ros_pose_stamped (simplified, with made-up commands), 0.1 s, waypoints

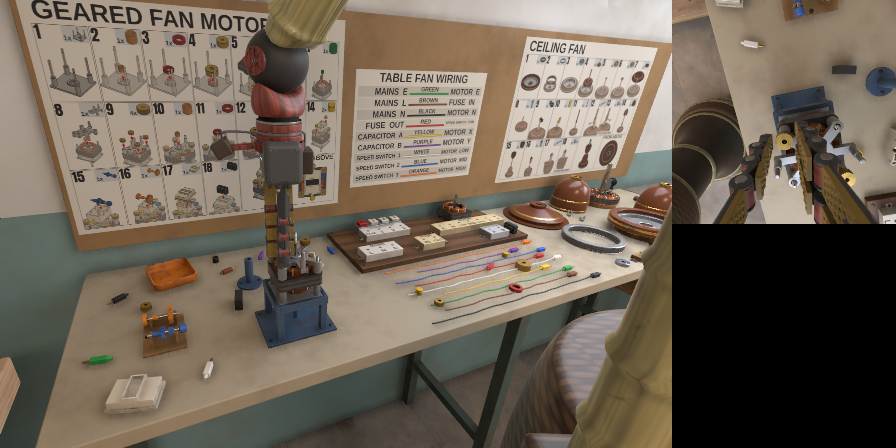R 352 449 176, -1 0 -100, 96 27 -1, 24. Camera -174 368 459, 91 -1 -41, 1 -100 4
pose: {position: {x: 0.3519, y: 0.4487, z: 0.1764}, orientation: {x: -0.603, y: -0.798, z: 0.002, w: 0.003}}
gripper: {position: 0.0244}

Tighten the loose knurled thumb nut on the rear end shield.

pose: {position: {x: 0.3512, y: 0.4483, z: 0.1791}, orientation: {x: -0.485, y: -0.875, z: 0.003, w: 0.002}}
